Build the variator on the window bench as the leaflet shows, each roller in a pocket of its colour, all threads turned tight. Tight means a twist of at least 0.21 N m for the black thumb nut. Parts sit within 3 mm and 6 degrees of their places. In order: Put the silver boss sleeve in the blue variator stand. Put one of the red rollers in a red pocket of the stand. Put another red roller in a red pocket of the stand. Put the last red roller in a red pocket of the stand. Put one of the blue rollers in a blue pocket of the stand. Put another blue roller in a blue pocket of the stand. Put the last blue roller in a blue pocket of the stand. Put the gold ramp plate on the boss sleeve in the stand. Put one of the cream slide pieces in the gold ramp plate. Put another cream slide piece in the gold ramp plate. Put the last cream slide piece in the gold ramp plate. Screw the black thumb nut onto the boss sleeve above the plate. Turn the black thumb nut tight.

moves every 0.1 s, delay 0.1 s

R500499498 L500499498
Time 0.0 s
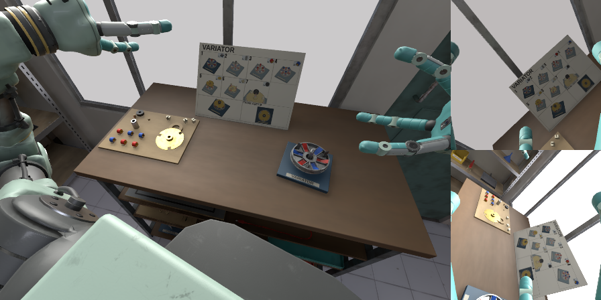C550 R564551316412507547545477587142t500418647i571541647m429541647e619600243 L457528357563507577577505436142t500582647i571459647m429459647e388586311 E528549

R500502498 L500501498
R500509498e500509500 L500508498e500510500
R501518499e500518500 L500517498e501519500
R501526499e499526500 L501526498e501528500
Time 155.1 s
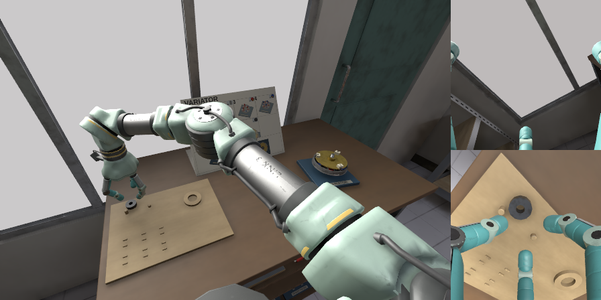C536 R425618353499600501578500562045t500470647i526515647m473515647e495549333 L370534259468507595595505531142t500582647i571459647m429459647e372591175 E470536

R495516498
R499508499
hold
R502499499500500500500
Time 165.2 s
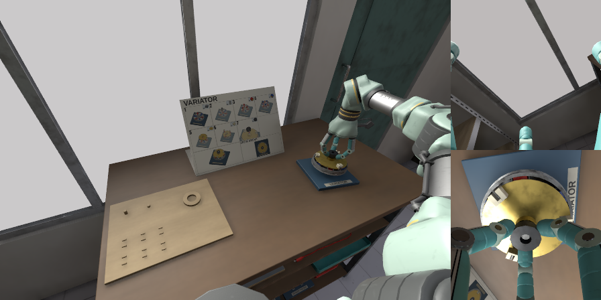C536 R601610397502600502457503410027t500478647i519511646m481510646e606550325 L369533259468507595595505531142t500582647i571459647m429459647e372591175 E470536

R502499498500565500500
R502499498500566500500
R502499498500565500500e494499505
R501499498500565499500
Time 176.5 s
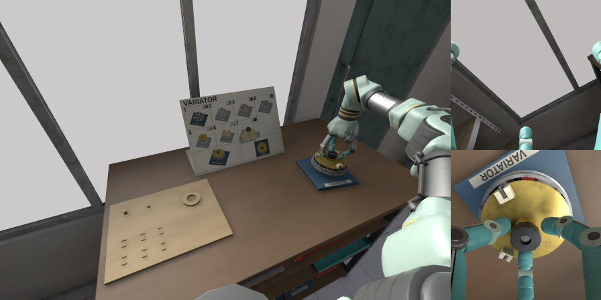C536 R600611397500600499422500563039t500473646i523514647m475513647e605552327 L369533259468507595595505531142t500582647i571459647m429459647e371591175 E470536

R500498499500434500500
R500498498500434500500
R500498498500434500500e498495502
R500498498500434500500
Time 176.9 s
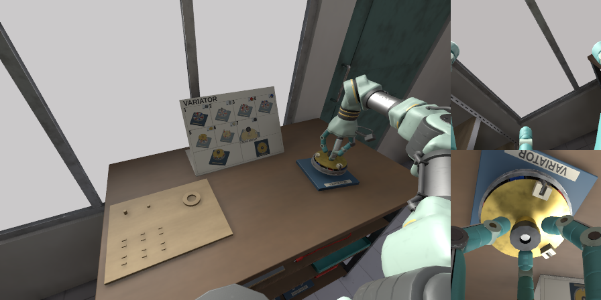C536 R600611397500600499401500486040t500472647i524514647m475514647e605551327 L369533259468507595595505531142t500582647i571459647m429459647e371591175 E470536

R500498499500434500500
R500499499500434500500
R500498499500434501500
R500498499500434500500
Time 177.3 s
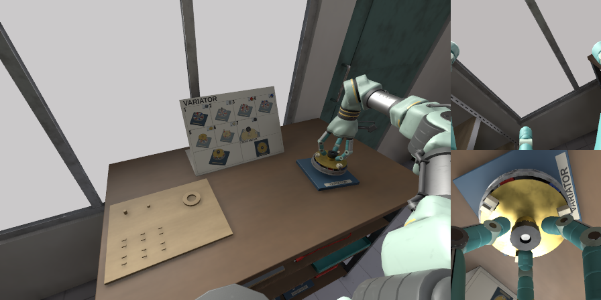C536 R600611397501600500435500424040t500472647i524514647m475514647e605550327 L369533259468507595595505531142t500582647i571459647m429459647e371591175 E470536

R500498499500434500500
R500499498500433500500
R500499498500433500500
R500498498500434500500
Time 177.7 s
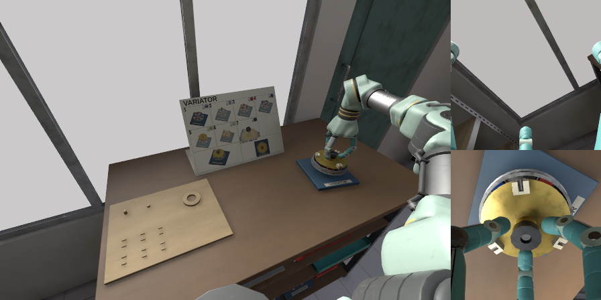C536 R600611397500600500522500402040t500472647i524514647m475514647e605549327 L369533259468507595595505531142t500582647i571459647m429459647e371591175 E470536

R500498499500434501500
R500498499500434501500e497495502
R500499499500434500500
R500498499501434500500
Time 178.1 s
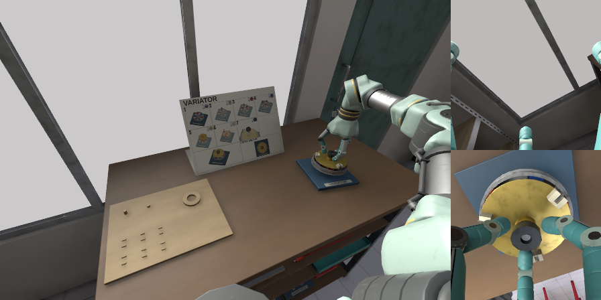C536 R600611397500600500586500450040t500472647i524514647m475514647e605549327 L369533259468507595595505531142t500582647i571459647m429459647e371591175 E470536

R500498498500434500500
R500498498500434500500
R500499498500438500500
R500499499500457500500
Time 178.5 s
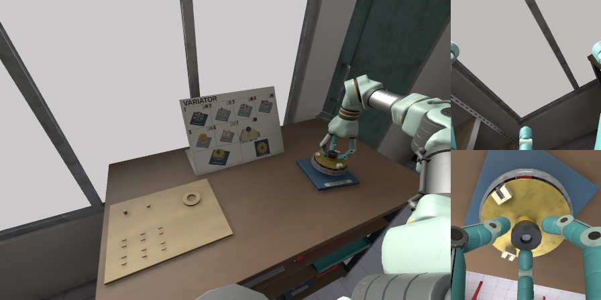C536 R600611397500600500596500529040t500472647i524514647m475514647e605548326 L369533259468507595595505531142t500582647i571459647m429459647e371591175 E470536

R501498499500478500500
hold
hold
hold
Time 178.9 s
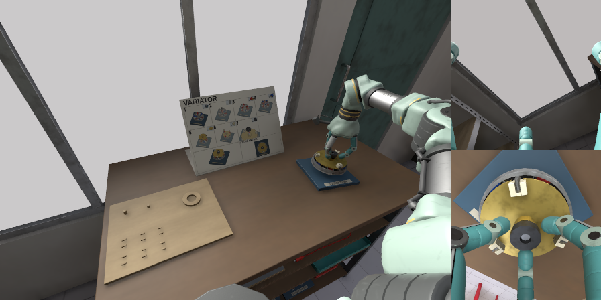C536 R601611397500600500584500555040t500472647i524514647m475514647e605548326 L369533259468507595595505531142t500582647i571459647m429459647e371591175 E470536

R499498498500502500500t500504500i496497500m505498500
R499498498500503500500t500505500i495497500m506497500
R500499498500505500500t500505500
R500499499500507500500t500505500i495497499m506497499
R500499499500514500500t500502499i496498498m504498498
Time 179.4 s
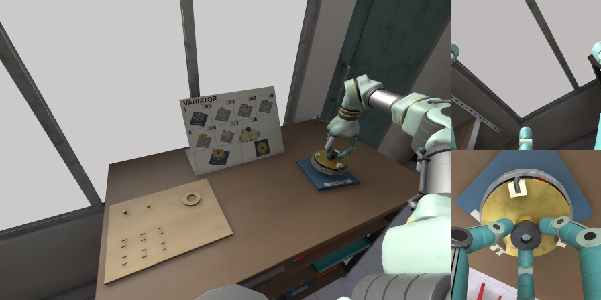C536 R600610397500600500585500552032t500476647i521512647m479512647e605548326 L369533259468507595595505531142t500582647i571459647m429459647e371591175 E470536

R500499499500523500500t500506497i491495496m508495496
R500499499500538500500t500510495i486493493m513491493
R500498498500552500500t500511495i485493493m514490493
R500498498501562500500t500510496
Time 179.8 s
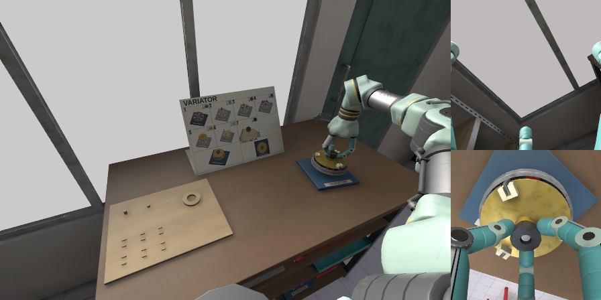C536 R601611397500600500594500534029t500477646i520511647m481512647e604548327 L369533259468507595595505531142t500582647i571459647m429459647e371591175 E470536

R500498498501565500500
R500498499500566500500m513491494
R500498499500565500500e497498502
R500498499500565500500
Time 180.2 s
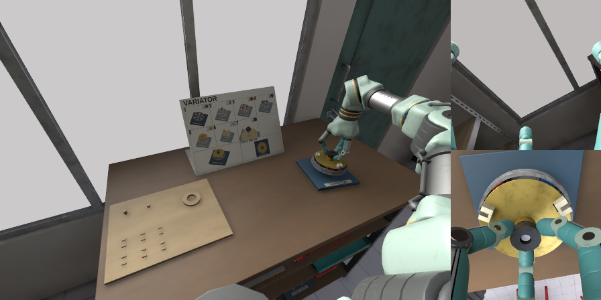C536 R601611397500600500588500452028t500478646i519510646m482511646e605549326 L369533259468507595595505531142t500582647i571459647m429459647e371591175 E470536

R500498499500565500500
R500498499500566500500
R500498499500566500500i486494494m513490493
R500498499500566499500
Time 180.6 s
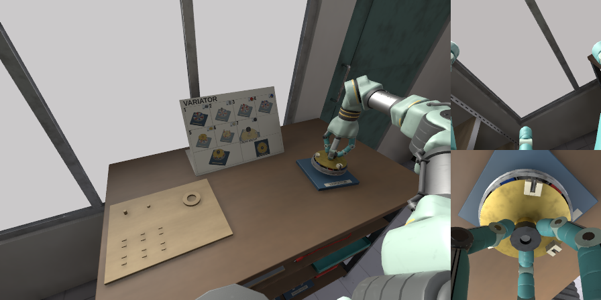C536 R601611397500600500536500407028t500478646i519510646m481511647e605549327 L369533259468507595595505531142t500582647i571459647m429459647e371591175 E470536

R500498498500566499500
R500498499500565499500
R500498499501565500500
R500498499501565500500
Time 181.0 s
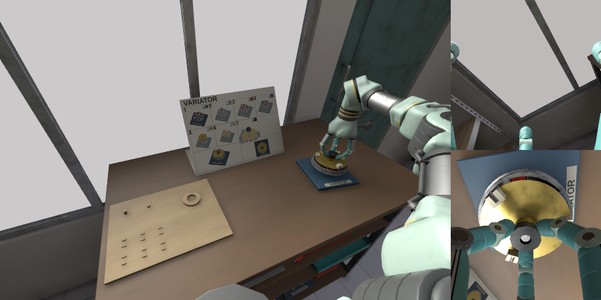C536 R601611397500600500456500410028t500478646i519511646m481511647e605550327 L369533259468507595595505531142t500582647i571459647m429459647e371591175 E470536

R500498498500566500500
R500498499500566500500
R500498499500566500500
R500498499500565500500e497499502
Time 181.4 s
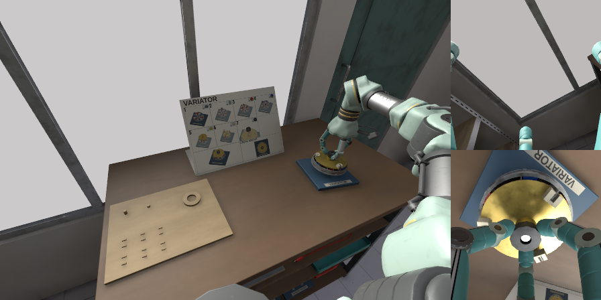C536 R601611397500600500405500470028t500478646i519511646m481511647e605551327 L369533259468507595595505531142t500582647i571459647m429459647e371591175 E470536

R500498498500565500500
R500498498500565500500
R500498498500566500500m512489493
R500498498500566500500
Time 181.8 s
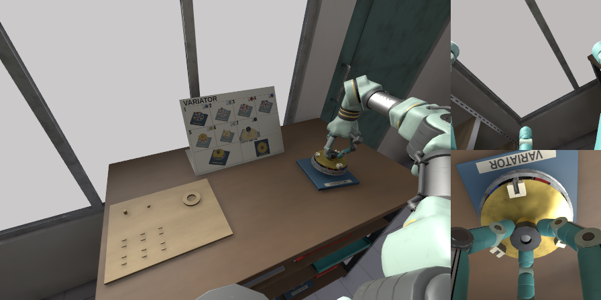C536 R601611397500600500413500549028t500478646i519511646m481511647e605551326 L369533259468507595595505531142t500582647i571459647m429459647e371591175 E470536

R500498498500566500500
R500498498500565500500
R500498498500562500500
R500498498500543500500
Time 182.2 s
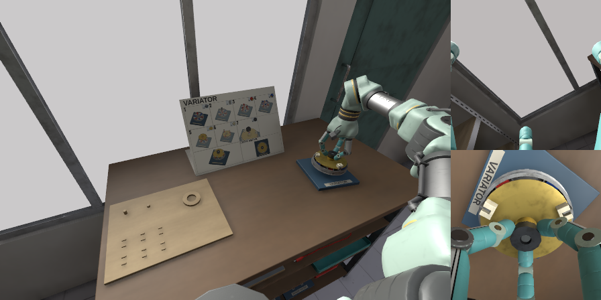C536 R601611397500600500486500599028t500478646i519511646m481511647e605552326 L369533259468507595595505531142t500582647i571459647m429459647e371591174 E470536

hold
R500498498500506500500
hold
hold
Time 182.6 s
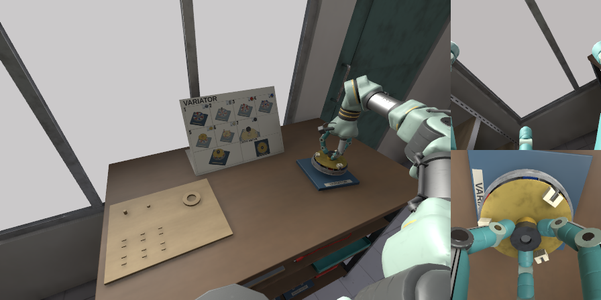C536 R601611397500600500523500597028t500478646i519511646m481511647e605553326 L369533259468507595595505531142t500582647i571459647m429459647e371591174 E470536

R500498498500498500500t500508497i490495496m510492495
R500498498500496500500t500503499i496498499m503497499
R500498498500489500500t500499500i501500500m499500500
R500498498500481500500t500498500i502501500m498501500
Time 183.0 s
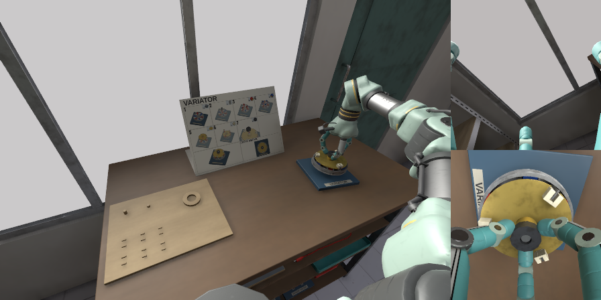C536 R601611397500600500522500598029t500478646i519511647m481511647e605553326 L369533259468507595595505531142t500582647i571459647m429459647e371591174 E470536

R500498499500464500500t500497500i503501500m498501500
R500498499500449500500t500496500m497502500
R500498499500439500500t500498500i502501500e497495502
R500498499500435500500t500499500
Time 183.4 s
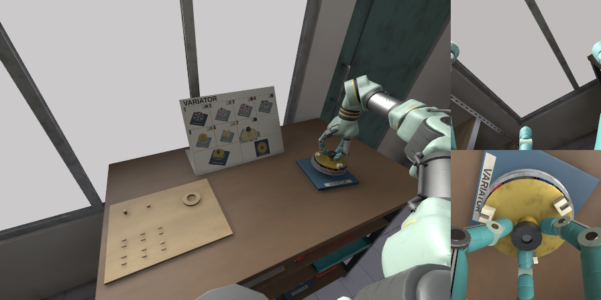C536 R601611397500600499484501599035t500474646i522513647m478512647e605553327 L369533259468507595595505531142t500582647i571459647m429459647e371591175 E470536

R499498499501434500500t500499500m499501500
R499499499501434500500
R500499498500435500500
R500498499500435500500
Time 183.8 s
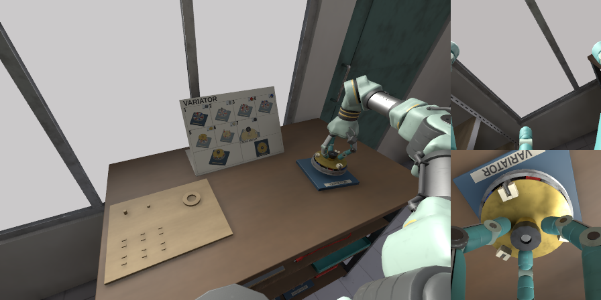C536 R601611397500600500423500564039t500473646i523514647m476513647e605552326 L369533259468507595595505531142t500582647i571459647m429459647e371591175 E470536

R500498499500435500500
R500498499500435500500i501500499
R500498498500435500500
R500498498500435500500
